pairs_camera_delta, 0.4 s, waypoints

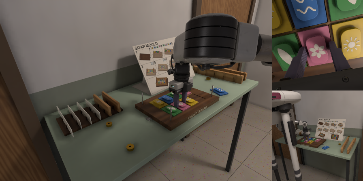R 208 59 779, 7 90 44, 80 -32 51, 44. Base. Camera 445, -7 -90 -44

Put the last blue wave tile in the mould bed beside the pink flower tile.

position x=+4 y=-15 z=-4 grip=+6 | base forward=+0 left=+0 turn_left=+0.0
